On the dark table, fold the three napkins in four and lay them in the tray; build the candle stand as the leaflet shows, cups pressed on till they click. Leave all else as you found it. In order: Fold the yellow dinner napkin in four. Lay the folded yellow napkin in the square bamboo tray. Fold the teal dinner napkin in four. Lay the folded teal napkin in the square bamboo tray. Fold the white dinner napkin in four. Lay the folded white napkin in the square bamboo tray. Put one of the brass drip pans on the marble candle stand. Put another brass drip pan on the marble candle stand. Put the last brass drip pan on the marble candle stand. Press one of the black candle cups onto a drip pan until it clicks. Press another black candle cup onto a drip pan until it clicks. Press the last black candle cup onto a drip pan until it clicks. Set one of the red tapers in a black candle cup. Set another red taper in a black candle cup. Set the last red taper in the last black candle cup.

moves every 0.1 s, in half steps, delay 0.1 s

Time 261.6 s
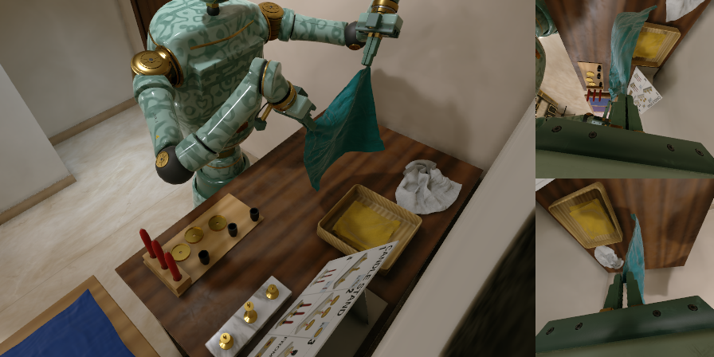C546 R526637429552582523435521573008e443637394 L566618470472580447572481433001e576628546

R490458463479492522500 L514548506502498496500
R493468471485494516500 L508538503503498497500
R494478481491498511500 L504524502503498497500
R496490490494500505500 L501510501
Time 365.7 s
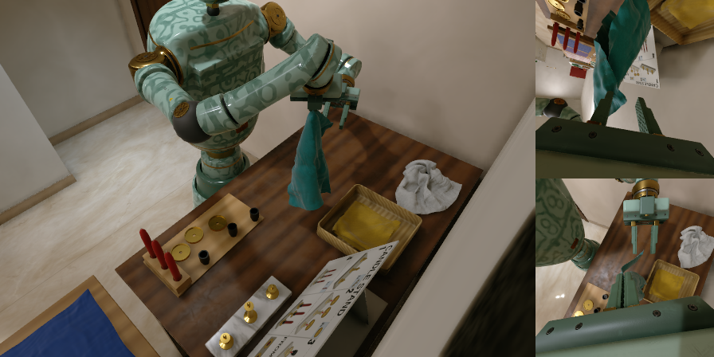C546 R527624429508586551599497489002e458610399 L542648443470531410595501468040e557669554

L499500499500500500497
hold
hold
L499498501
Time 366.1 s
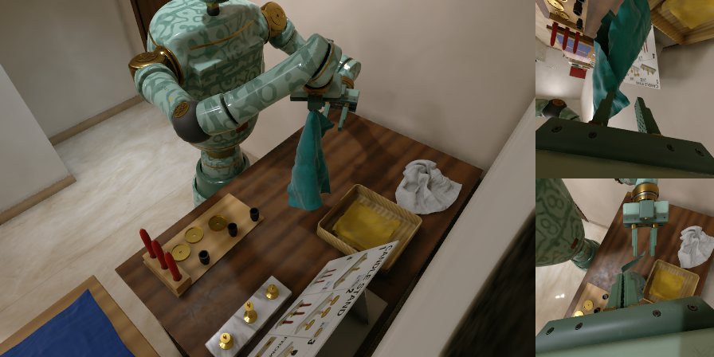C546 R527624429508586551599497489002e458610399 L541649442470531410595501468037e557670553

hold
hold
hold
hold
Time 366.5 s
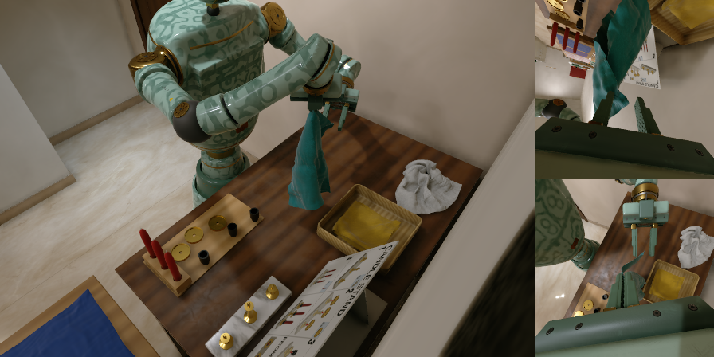C546 R527624429508586551599497489002e458610399 L541649442470531410595501468037e557670553

hold
L499500501499500499481
hold
L499498501500500500500
hold
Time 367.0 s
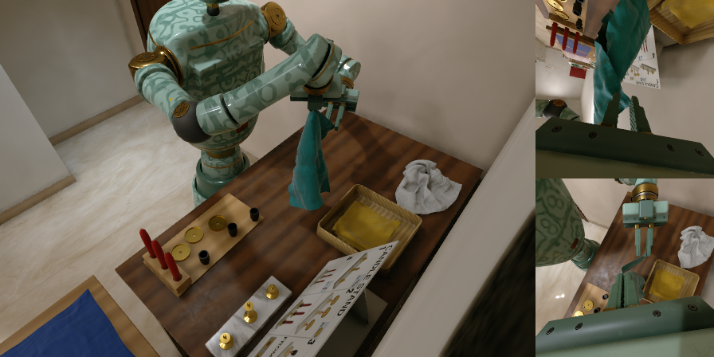C546 R527624429508586551599497489002e458610399 L541649442470531410595500468018e557670553

hold
L500500500500500500482
hold
hold
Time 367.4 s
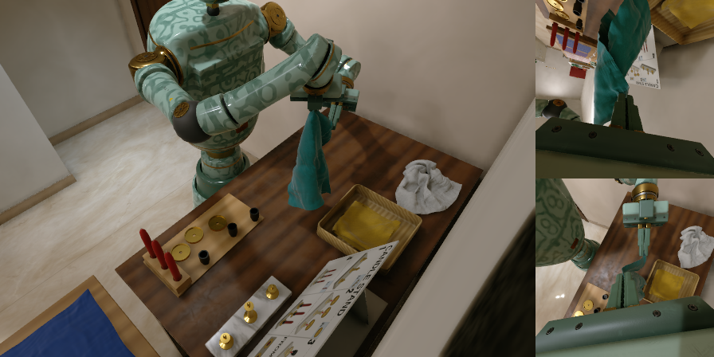C546 R527624429508586551599497489002e458610399 L541649442470531410595500468002e557670553

hold
hold
hold
hold
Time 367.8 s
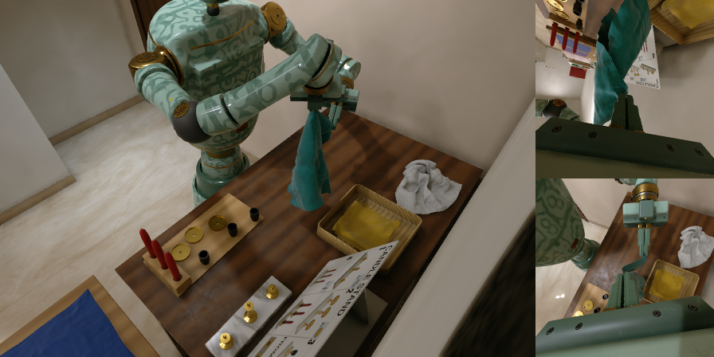C546 R527624429508586551599497489002e458610399 L541649442470531410595500468002e557670553

hold
hold
hold
hold
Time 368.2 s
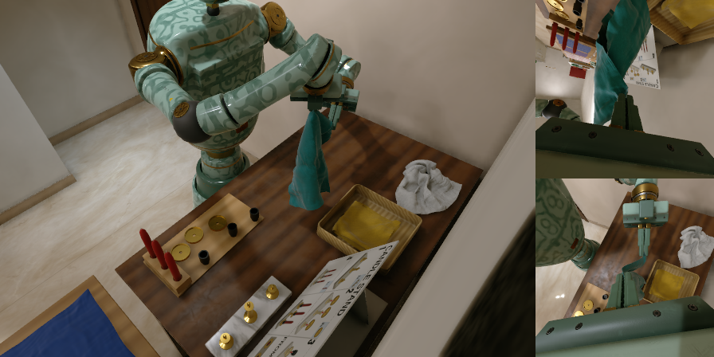C546 R527624429508586551599497489002e458610399 L541649442470531410595500468002e557670553

hold
L499492501503504497500
L500482503509508495500
L504468504516514491500
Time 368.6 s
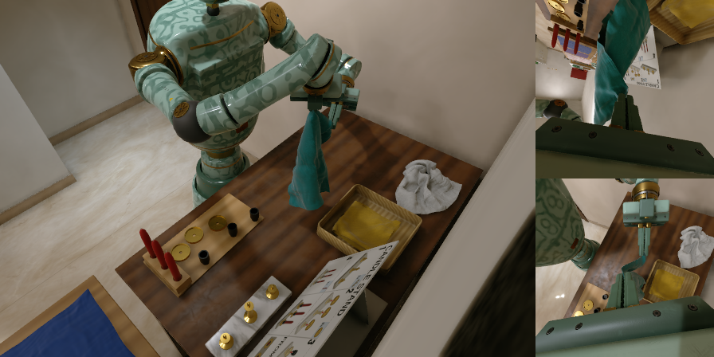C546 R527624429508586551599497489002e458610399 L541648442469533411594500467002e557669553

L505454509519520488500
L504442510522524485500
L504434510523524484500
L505428512523516484500
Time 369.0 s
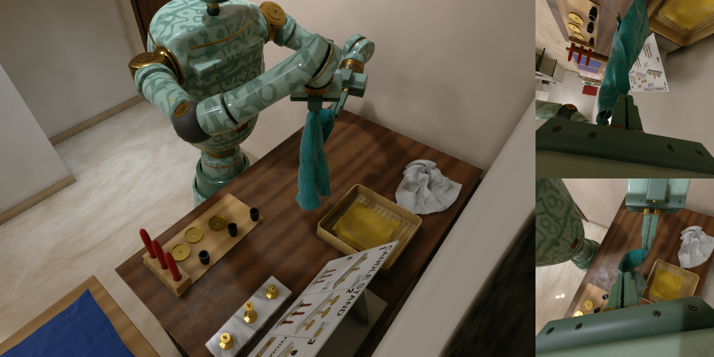C546 R527624429508586551599497489002e458610399 L542638444460549422588497453002e567654547

L505424512522508485500
L504420513521502484500
L502420511519500485500
L500438508513498491500
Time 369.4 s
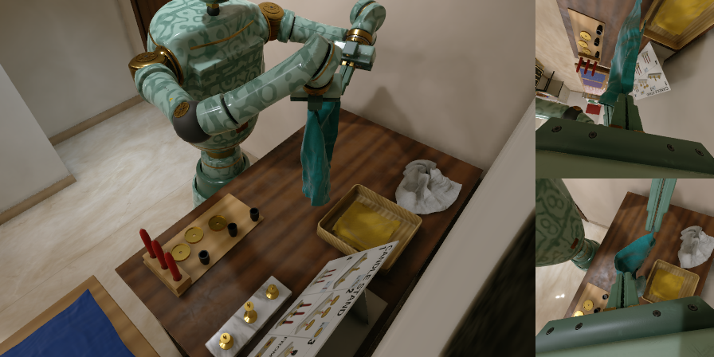C546 R527624429508586551599497489002e458610399 L544622446463566434585495448002e574632540

L498460504507498493500
L500480503
hold
hold
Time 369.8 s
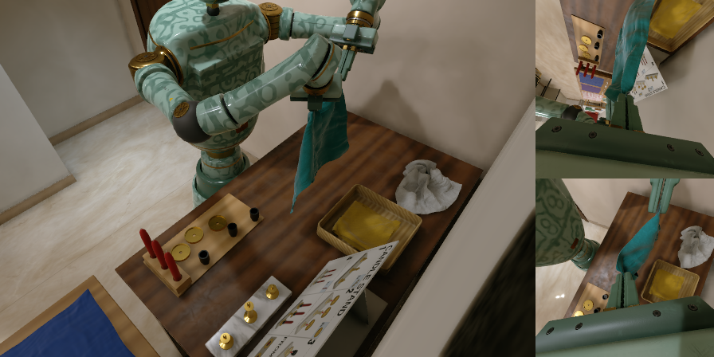C546 R527624429508586551599497489002e458610399 L544615447467571438585494448002e575620537

hold
hold
R499498501500500500522
hold
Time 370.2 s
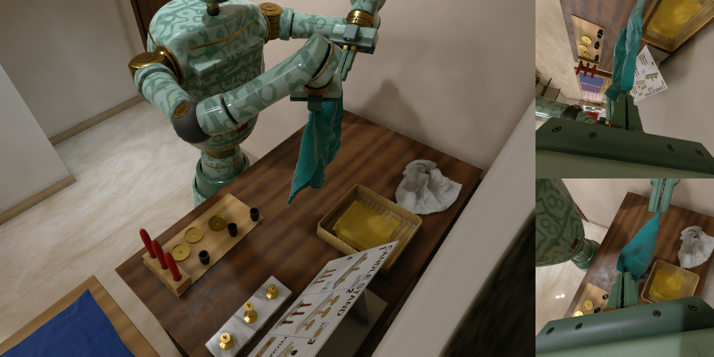C546 R527624429508586551599497489007e458610399 L544615447467571437585494448002e575620537

hold
hold
hold
hold
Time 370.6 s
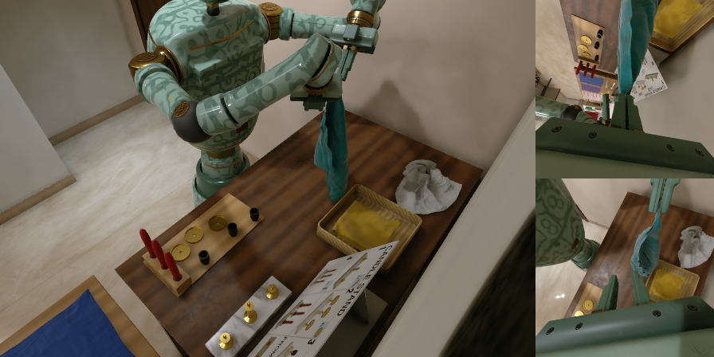C546 R527623429508586551599497489024e458610399 L544615447467571437585494448002e575620537

hold
R497500497496498496500 L500496503501500499500
R495500494492494491504e492492494 L501490504503500497500
R489498488486488488500e481486491 L505484509506500495500
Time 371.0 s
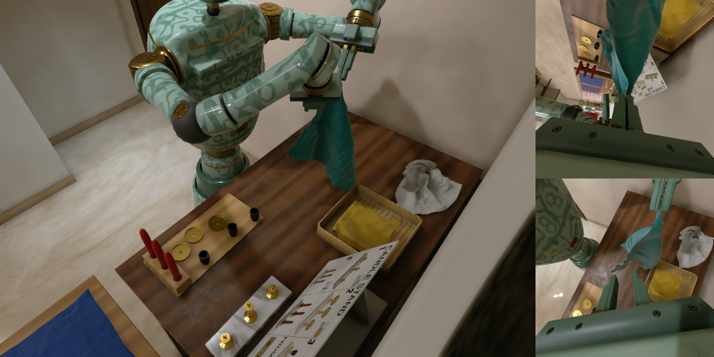C546 R527624429509586550599495491024e458610398 L544614447467571438585494448002e575620537

R485498481480484483506e472486487 L508478512507498493500
R485498478477482481500 L509474513507498493500
R485500478477482478503 L511472515507498493500
R487500480477482478500 L511474515509496492500
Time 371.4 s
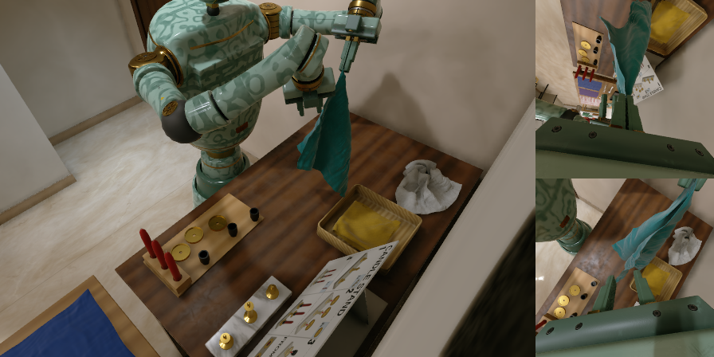C546 R524623425515591538598482504035e453608396 L546609449471576441586493449002e575614537

R488500481475482479504 L511474515509496492500
R492498483475482479500 L509474513508498490500
R494500487477480481500 L509476513506498492500
R495500488478478482500 L507482510506498495500
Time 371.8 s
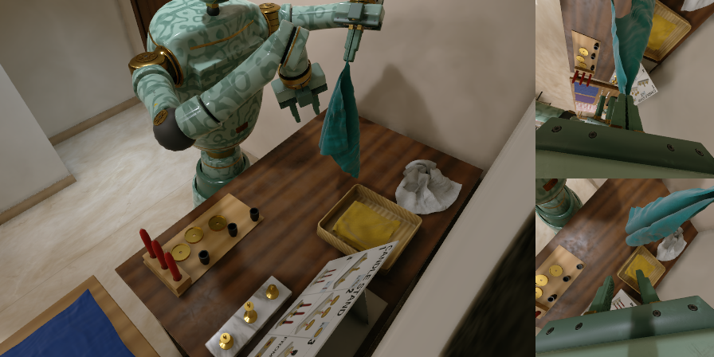C546 R522623421526594524592469523039e449611394 L549604452478581445586490451002e574606537

R496500493479476486500e499520499 L505488506
R497500494482472489500e507520502 L503492503501500499500
R497502497483470491503 L500498503
R497504497483468491500
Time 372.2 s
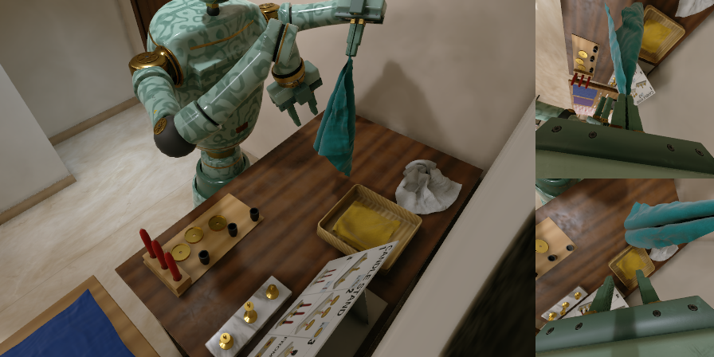C546 R521624419531594516582465545039e448615393 L550602453480583447587490451002e573602537

R497504497485468492500
R496506498485468492500
R497506497482468492500
R497508497482468492500
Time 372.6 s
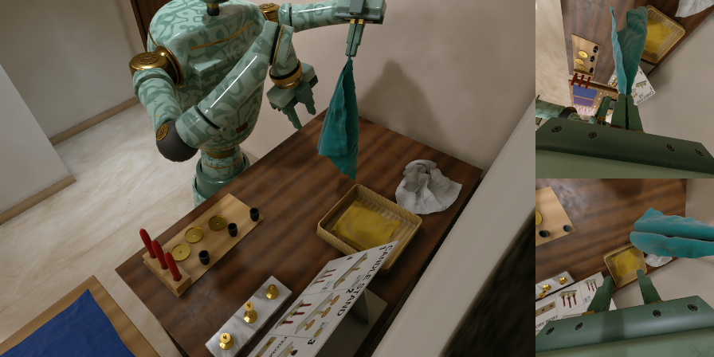C546 R521625418534593513566467568042e448618393 L550602453480583447587490451002e573602537

R497508500485470492500e496512498
R497510500485470492500
R496510498483468491503
R497510500483468491500
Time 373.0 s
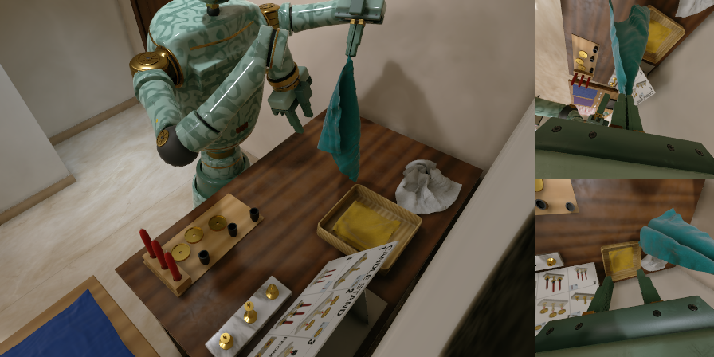C546 R521627418537593510546473585042e448622393 L550602453480583447587490451002e573602537

R499512499482468492500
R499512501483468494500e490512498
R499512501485472492500e485506495
R497506500490482495500e481492491
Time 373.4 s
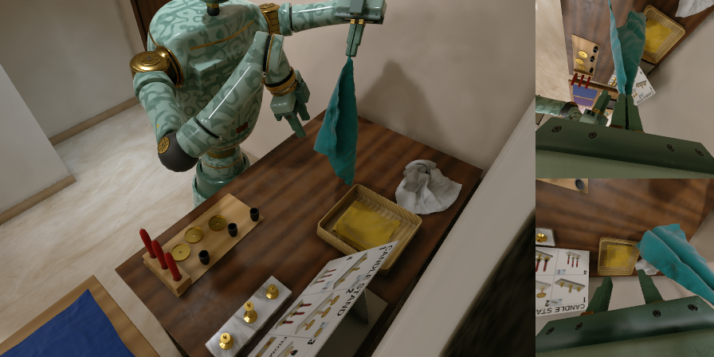C546 R520630417540591507522483596045e447626393 L550602453480583447587490451002e573602537

R499502501e475472488
Re472456487 L500498500
Re471454489 Le500504494
R499500501499496499500e475462490
